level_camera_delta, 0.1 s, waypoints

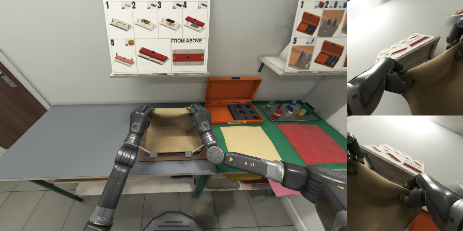R 78 404 437, -32 26 91, -9 -96 25, 4, tips 16 40 123, 22 59 126, 4 59 126, -13 53 122, -28 53 109. L -106 404 432, 27 26 93, -7 96 -25, 5, tips 18 -39 123, 22 -59 126, 4 -58 126, -13 -53 122, -28 -53 109. Base. Head 0 41. Camera 583, 0 70 71, 100 0 0

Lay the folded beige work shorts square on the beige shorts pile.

R499508490497500499496t501519492i498484494m500493497r500499499 L499508490496500501495t499481492i498514495m500508496r500501500l500499500 B500500500 E501500
